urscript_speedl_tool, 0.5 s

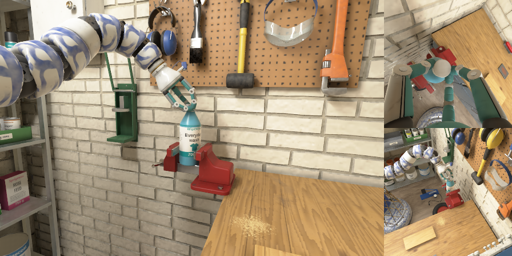R -3 45 695, 66 75 10, 15 0 -99, 19, tips 0 -36 146, 5 6 145, -6 6 144. Camera 1171, 0 17 99, 100 -2 0

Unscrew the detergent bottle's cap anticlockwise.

speedl(in_tool([0.008, 0.002, 0.007, 0.45, 0.00, -0.49]), a=5)
rq_move(218)
set_thumb([0.000, 0.002, -0.001])
set_index([0.005, -0.002, 0.005])
set_middle([-0.002, -0.001, 0.001])
